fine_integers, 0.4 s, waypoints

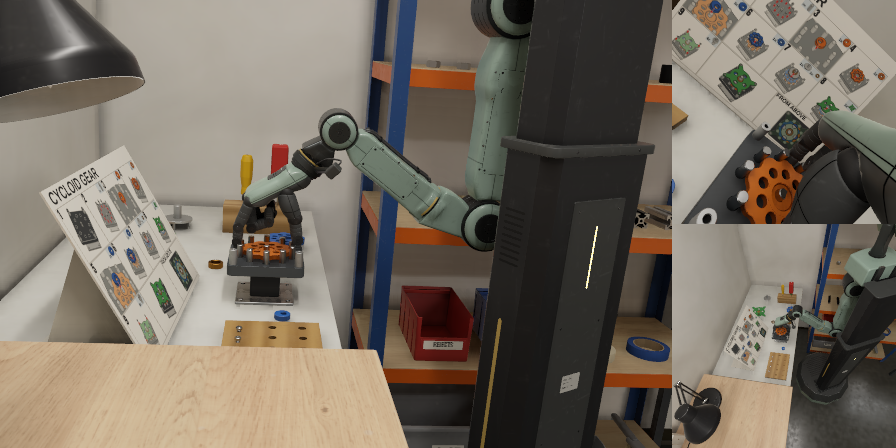R 254 385 100, 4 -2 -100, 45 89 0, 63, tips 20 0 149, 19 110 151, 8 54 75, -13 52 67. Base. Camera -864 949 487, 81 -52 -26, -52 -85 7
25390,38491,10025,7224,30112,-161,6303,2007,-14,14923,1941,10964,15052,817,5434,7538,-1333,5194,6705,0,0,0

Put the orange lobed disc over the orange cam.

25368,38451,9951,7222,30121,-241,6439,2007,-114,14923,1941,11064,15052,818,5431,7617,-1331,5131,6726,-3,0,4
